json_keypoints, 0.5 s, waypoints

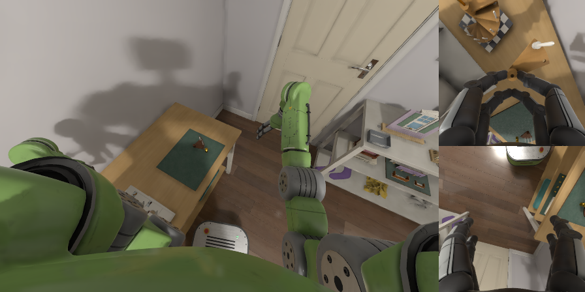R 568 -177 277, 0 0 -100, 0 100 0, 126, tips 18 -74 147, 18 74 147, -18 74 147, -18 -74 147. L 223 598 233, -1 5 -100, 82 57 2, 11, tips 18 14 146, 18 -13 146, -18 -5 145, -18 5 145. Base. Camera 102 13 870, 53 9 -85, 17 -99 0
{"right": {"points": [568.7, -177.3, 396.7, 568.4, -250.4, 276.7, 568.5, -104.3, 276.7], "thumb": [18.4, -73.8, 146.7], "index": [18.4, 73.6, 146.7], "middle": [-18.4, 73.6, 146.7], "ring": [-18.4, -73.6, 146.7]}, "left": {"points": [224.4, 592.6, 353.4, 235.9, 607.2, 233.8, 210.1, 589.3, 233.2], "thumb": [18.5, 13.9, 146.1], "index": [18.4, -13.5, 146.4], "middle": [-18.4, -4.6, 145.3], "ring": [-18.4, 5.3, 145.5]}, "base": [0.0, 0.0, 0.000]}

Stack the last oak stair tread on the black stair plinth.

{"right": {"points": [568.6, -177.0, 396.8, 568.3, -250.2, 276.9, 568.4, -104.1, 276.7]}, "left": {"points": [106.7, 620.1, 350.5, 107.4, 634.4, 230.9, 97.0, 617.0, 230.5], "thumb": [18.5, -5.1, 136.7], "index": [18.4, 14.0, 131.7], "middle": [-18.4, 19.8, 130.4], "ring": [-18.4, -18.6, 130.6]}, "base": [-0.2, 0.1, 0.000]}
